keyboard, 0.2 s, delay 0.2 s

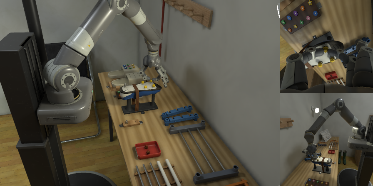R 86 750 1317, 0 100 0, 97 0 -24, 9, tips 0 -19 159, 30 98 175, 0 13 161, -30 95 176. Base. Camera 937, 1 54 84, 100 -2 0

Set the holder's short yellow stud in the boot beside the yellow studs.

> f1 s1 e5 x9
